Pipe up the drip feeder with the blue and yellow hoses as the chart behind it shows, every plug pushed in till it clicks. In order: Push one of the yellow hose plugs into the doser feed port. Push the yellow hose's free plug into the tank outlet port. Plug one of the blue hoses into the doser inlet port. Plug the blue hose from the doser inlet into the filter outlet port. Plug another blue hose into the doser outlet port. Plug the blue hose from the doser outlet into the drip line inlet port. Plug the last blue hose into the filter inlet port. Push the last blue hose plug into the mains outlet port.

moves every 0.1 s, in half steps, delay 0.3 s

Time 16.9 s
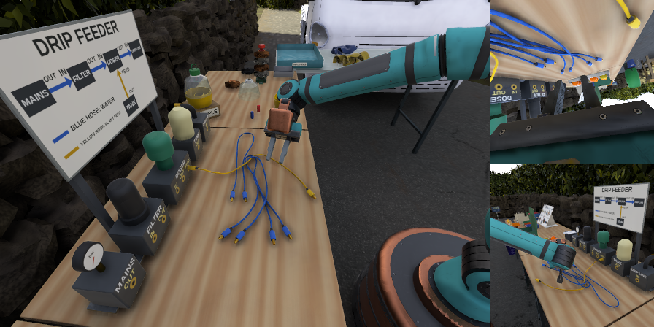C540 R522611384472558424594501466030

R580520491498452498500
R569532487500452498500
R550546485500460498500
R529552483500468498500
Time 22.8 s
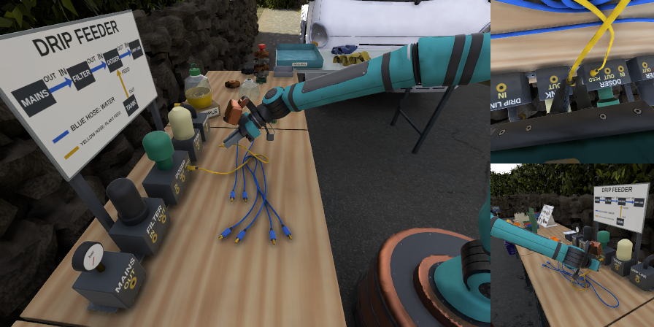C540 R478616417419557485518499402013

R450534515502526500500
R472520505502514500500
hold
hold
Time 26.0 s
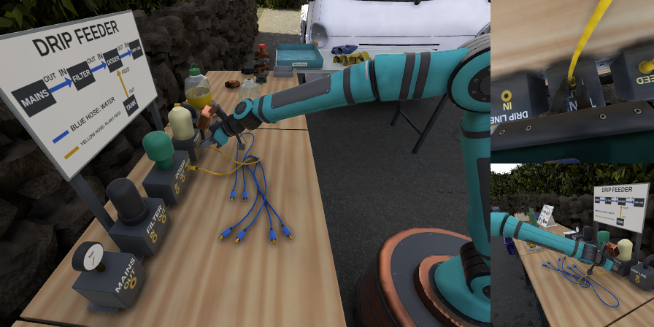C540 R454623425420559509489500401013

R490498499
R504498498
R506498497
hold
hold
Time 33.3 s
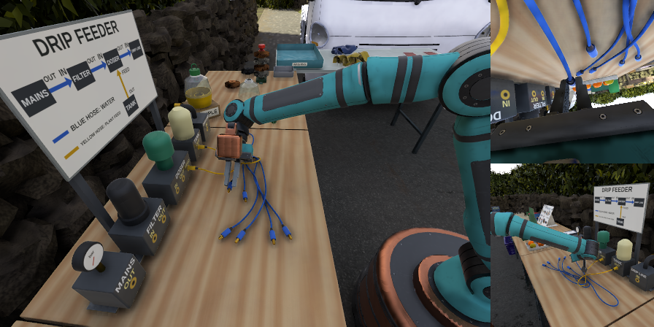C540 R486620369484559421598500479013

R476492492501546502500
R476496492500546500500
R474500492500546500500
R475498491501546502500
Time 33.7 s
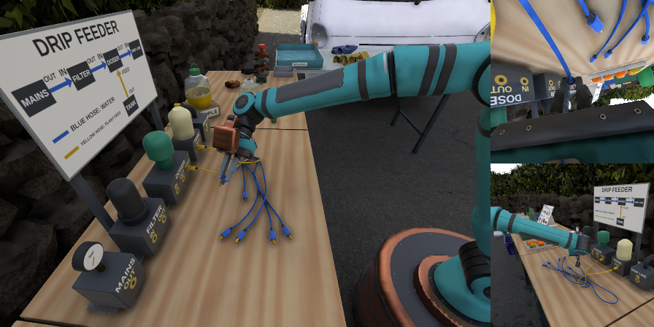C540 R482614368465559427590500457013

R474500492501546502500
R476500494501546501500
R477500495500546500500
R477500493502546501500
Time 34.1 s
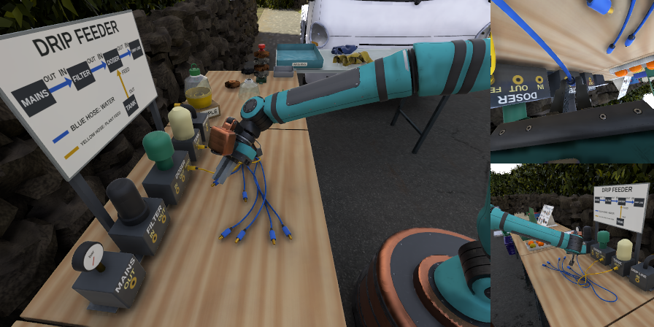C540 R477614367446559439575499433013

R478498493502546501500
R478500493502546501500
R478500495500546500500
R478502495500546500500
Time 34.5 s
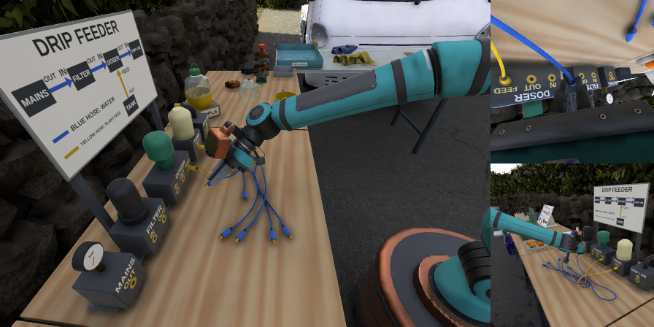C540 R472615366430559459550500414013

R476504495500546500500
R474506497502546501500
R465516501502544500500
R457528504502542500500
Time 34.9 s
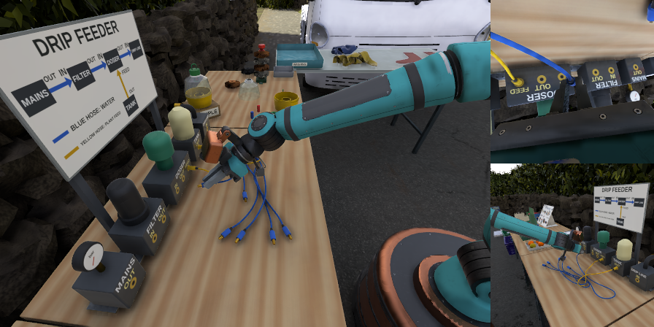C540 R468615366422559477528499404013

R454532505500534500500
R458532506500526502500
R472518503500516502500
R488510503
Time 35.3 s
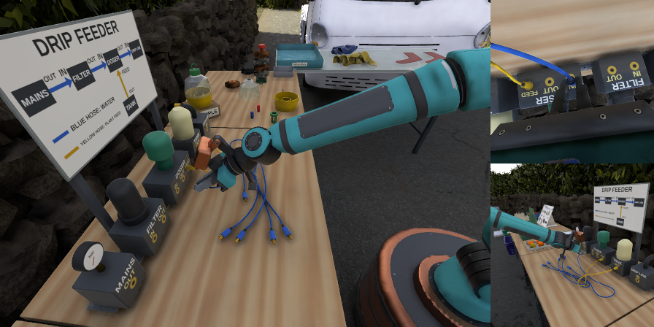C540 R461619366419559502498500400013

hold
hold
hold
hold
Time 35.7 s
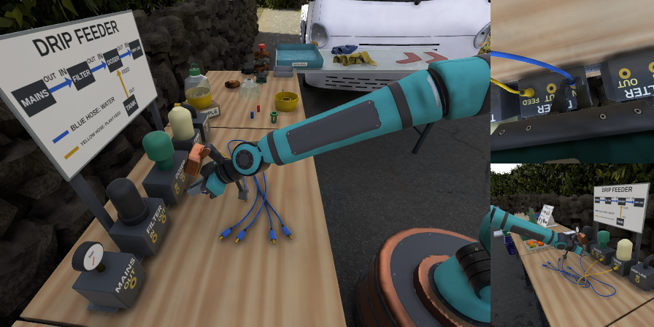C540 R456623367420559509488500401013

hold
hold
R500498500
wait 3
R490498501
R480498502
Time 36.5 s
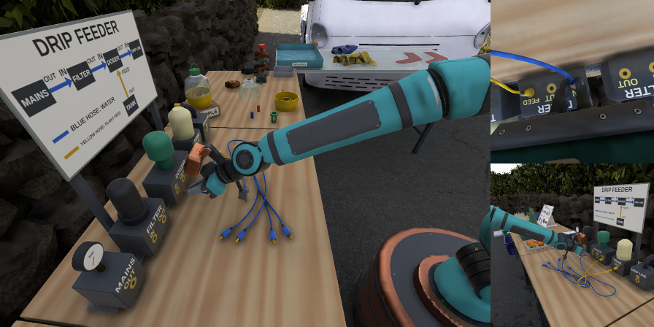C540 R456623367420559509488500401013

R474498503
R478498503
R482496502
R484496502
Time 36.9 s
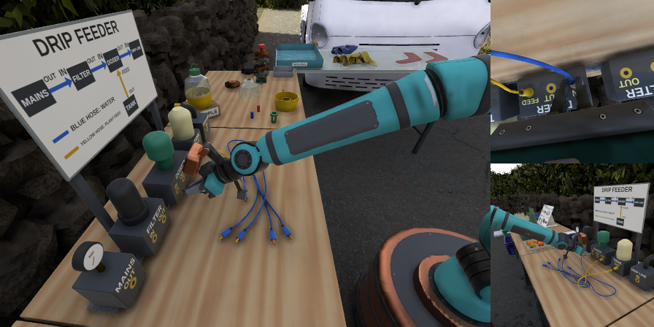C540 R455623367420559509488500401013

R488496499
hold
hold
hold
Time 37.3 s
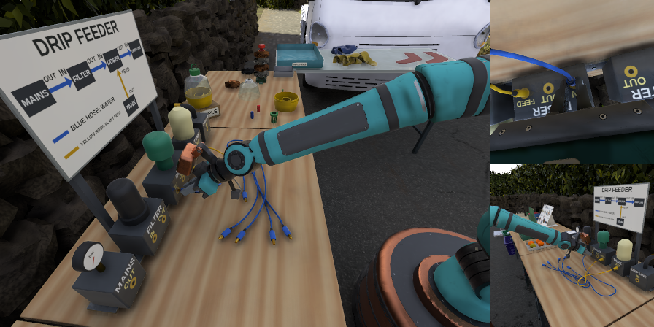C540 R451623368420559509489500401013

R488496501
R478496502
R472496503
R474498503
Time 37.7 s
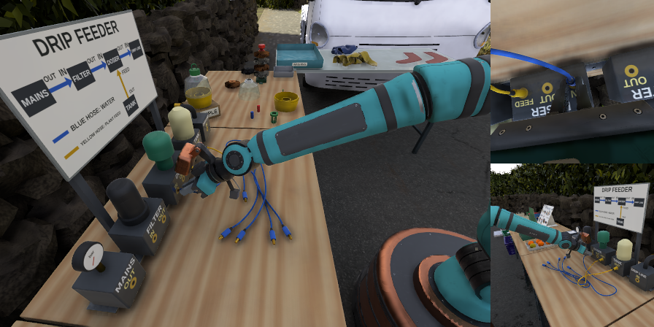C540 R450623368420559509489500401013

R478498502
hold
hold
R494496501
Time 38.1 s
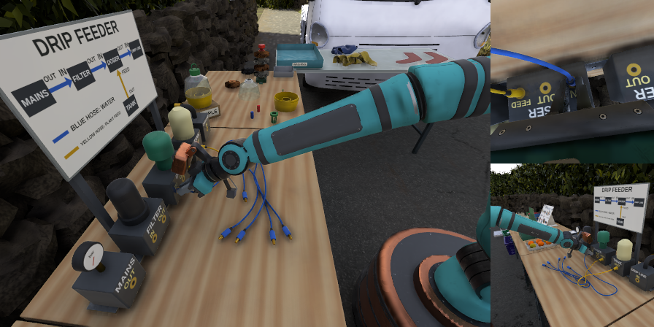C540 R448623368421560509489500401013

R506496499
R508496499
hold
hold
hold
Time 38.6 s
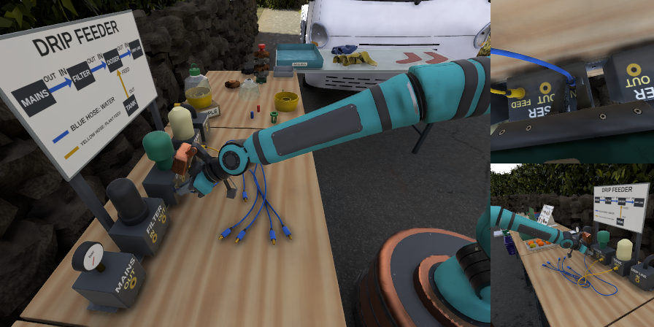C540 R448623368420559509489500401013

R506496499500500500517
hold
hold
hold
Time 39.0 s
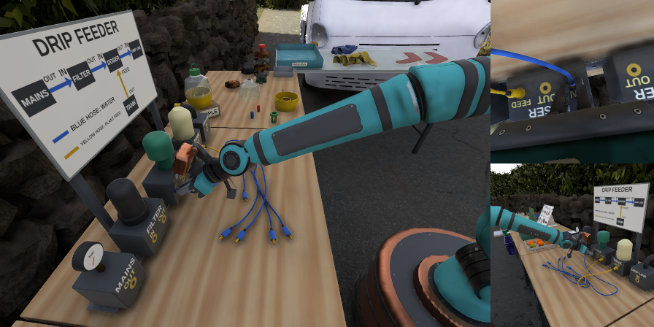C540 R448623368420559509489500401015

hold
hold
hold
R522480496500492500500
R541460491500482500500
